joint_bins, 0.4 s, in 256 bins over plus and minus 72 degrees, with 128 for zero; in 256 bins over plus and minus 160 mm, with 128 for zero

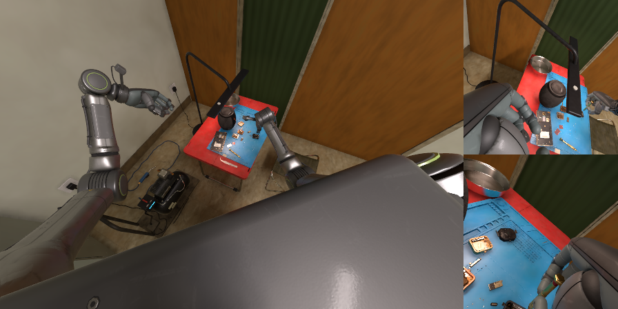R joints 18 14 88 -10 -78 42, 662 -399 61, 0 0 -100, 79 -61 0, 0, tips 21 43 128, 22 65 130, 8 54 74, -12 52 66, -26 50 60. L joints 45 10 84 58 -103 35, 662 51 341, -54 -60 -59, -84 38 38, 10, tips 21 -36 128, 21 -76 130, 7 -52 88, -12 -48 79, -25 -47 71. Torso joints 531. Camera 119 -23 804, 49 -18 -85, -33 -94 0

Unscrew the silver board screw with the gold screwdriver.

125 137 127 160 142 88 0 128 128 128 128 128 128 128 128 128 128 128 128 128 128 128 128 128 128 128 128 128 23 128 128 128 128 128 128 128 128 128 128 128 128 128 128 128 128
